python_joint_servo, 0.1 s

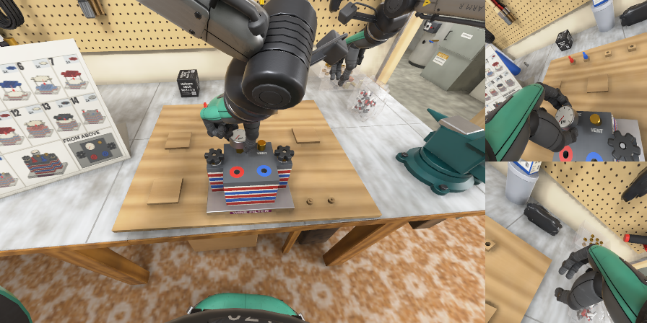R joints 116 37 -114 64 -82 53 -160, 684 -253 144, 0 0 -100, 99 11 0, 22, tips 15 28 125, 24 66 126, 6 66 125, -10 40 66, -21 39 60. L joints 149 14 -119 123 99 -78 135, 387 24 148, 8 -6 -99, -79 -62 -3, 33, tips 16 -26 123, 23 -74 125, 6 -73 125, -10 -40 63, -21 -39 57. Torso joints 291. Base. Head 3 44. Camera 116 4 393, 66 4 -75, 5 -100 0
right.servo_j([2.025, 0.654, -1.998, 1.112, -1.427, 0.922, -2.793])
right.gripper.move(0.022)
right.move_thumb(0.015, 0.028, 0.125)
right.move_index(0.024, 0.066, 0.126)
right.move_middle(0.006, 0.066, 0.125)
right.move_ring(-0.010, 0.040, 0.066)
right.move_little(-0.021, 0.039, 0.060)
left.servo_j([2.602, 0.250, -2.080, 2.142, 1.720, -1.369, 2.351])
left.gripper.move(0.033)
left.move_thumb(0.016, -0.026, 0.123)
left.move_index(0.023, -0.074, 0.125)
left.move_middle(0.006, -0.073, 0.125)
left.move_ring(-0.010, -0.040, 0.063)
left.move_little(-0.021, -0.039, 0.057)
torso.move(0.291)
base.move(0.000, 0.000, 0.000)
head.move(0.054, 0.766)

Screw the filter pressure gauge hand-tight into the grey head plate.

right.servo_j([2.027, 0.654, -1.999, 1.115, -1.429, 0.923, -2.790])
right.gripper.move(0.023)
right.move_middle(0.006, 0.065, 0.125)
right.move_little(-0.022, 0.039, 0.060)
left.servo_j([2.599, 0.390, -2.087, 2.254, 1.564, -1.243, 2.139])
left.gripper.move(0.018)
left.move_thumb(0.018, -0.050, 0.117)
left.move_index(0.022, -0.058, 0.122)
left.move_middle(0.006, -0.058, 0.121)
left.move_ring(-0.010, -0.040, 0.060)
left.move_little(-0.020, -0.040, 0.055)
head.move(0.053, 0.764)
